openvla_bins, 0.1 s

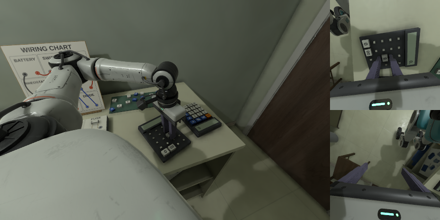R 444 239 -114, 0 77 64, -66 -48 57, 128. L 19 96 504, 6 73 68, -60 -52 61, 31. Base. Head 49 40. Camera 434, 0 -77 -64

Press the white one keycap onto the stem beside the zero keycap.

128 128 128 128 128 128 255 128 126 126 128 128 128 62 128 128 128 128 128
